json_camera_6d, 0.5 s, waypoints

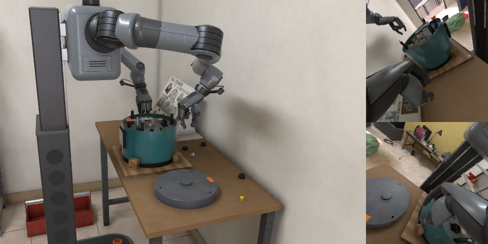R 21 8 1376, -5 94 33, -93 8 -36, 11, tips 17 27 124, 25 66 125, 6 44 75, -13 40 67. L -215 -41 1764, -5 94 33, -52 -30 80, 22, tips 17 -28 123, 25 -66 124, 6 -66 124, -13 -41 67. Base. Camera 682, 5 -94 -33
{"right": {"position": [0.021, 0.008, 1.376], "rotation": [0.364, 0.322, -0.874, -0.930, 0.080, -0.358], "gripper": 0.011, "thumb": [0.017, 0.027, 0.124], "index": [0.025, 0.066, 0.125], "middle": [0.006, 0.044, 0.075], "ring": [-0.013, 0.040, 0.067]}, "left": {"position": [-0.215, -0.041, 1.764], "rotation": [-0.853, 0.135, -0.505, -0.521, -0.304, 0.798], "gripper": 0.022, "thumb": [0.017, -0.028, 0.123], "index": [0.025, -0.066, 0.124], "middle": [0.006, -0.066, 0.124], "ring": [-0.013, -0.041, 0.067]}, "base": [0.000, 0.000, 0.000]}

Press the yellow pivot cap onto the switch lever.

{"right": {"position": [0.084, 0.056, 1.331], "rotation": [-0.205, 0.312, -0.928, -0.978, -0.112, 0.178], "gripper": 0.011, "thumb": [0.017, 0.026, 0.124], "index": [0.026, 0.066, 0.125], "middle": [0.006, 0.044, 0.075], "ring": [-0.013, 0.040, 0.067]}, "left": {"position": [-0.215, -0.041, 1.764], "rotation": [-0.853, 0.135, -0.505, -0.521, -0.304, 0.798], "gripper": 0.022, "thumb": [0.017, -0.028, 0.123], "index": [0.025, -0.066, 0.124], "middle": [0.006, -0.066, 0.124], "ring": [-0.013, -0.041, 0.067]}, "base": [0.000, 0.000, 0.000]}
